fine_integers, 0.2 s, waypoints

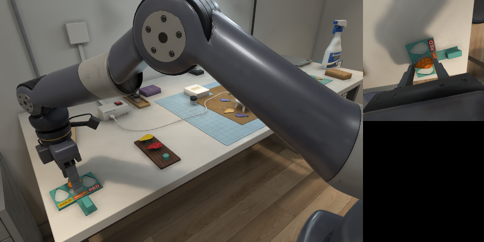R 684 90 791, -1 -1 -100, -96 29 0, 50. Base. Camera 207 324 1193, 46 -74 -49, -86 -51 -3
68395,8975,79069,18702,-25127,12,4992,0,0,0

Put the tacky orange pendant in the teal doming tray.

68407,9010,78798,18729,-25150,10,4704,1,0,0
